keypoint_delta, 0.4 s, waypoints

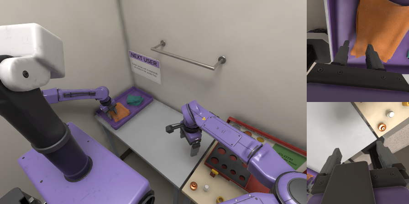R 114 636 396, 0 100 0, 31 0 -95, 90. L -338 792 748, 6 100 7, 69 -9 72, 42. Base. Camera 1638, -5 68 73, 100 7 0

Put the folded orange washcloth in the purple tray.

R500500500 L514459498496503493495498493 B500500500
